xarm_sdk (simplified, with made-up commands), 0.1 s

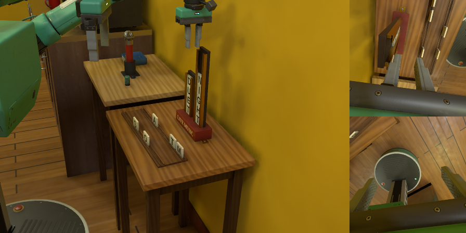R 456 -209 447, 0 0 -100, 0 -100 0, 110. L 687 141 360, 0 0 -100, -91 -41 0, 24. Base. Camera 671 -1078 725, -3 88 -47, 100 4 2
right.set_servo_cartesian([455.9, -209.3, 447.1, -179.9, 0.1, 0.0])
right.set_gripper_position(850)
left.set_servo_cartesian([686.9, 141.1, 360.4, -179.9, 0.2, -65.9])
left.set_gripper_position(184)
base.move(0.0, 0.0, 0.0)

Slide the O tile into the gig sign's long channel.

right.set_servo_cartesian([456.0, -209.2, 447.1, -180.0, 0.1, 0.0])
left.set_servo_cartesian([660.5, 127.8, 331.5, -179.9, 0.2, -65.4])
